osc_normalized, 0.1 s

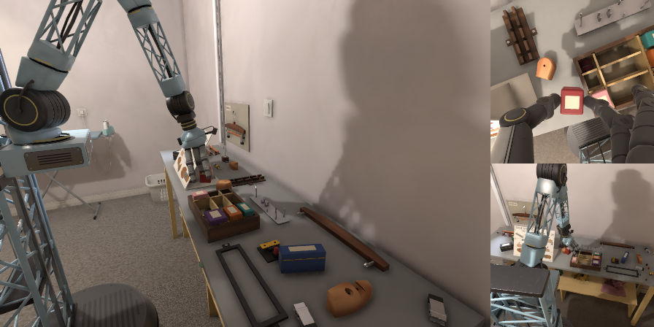R 577 -106 154, 27 -5 -96, -48 -87 -9, 40, tips 0 -33 176, 30 109 168, 0 30 178, -30 109 168. Camera 251 -1014 463, 48 83 -30, 86 -51 -2

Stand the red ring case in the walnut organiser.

[0.005, -0.026, 0.001, -0.003, 0.006, 0.049, 0.68, 0.000, 0.014, -0.002, 0.000, -0.019, 0.014, 0.000, -0.018, -0.006, 0.000, -0.018, 0.015]
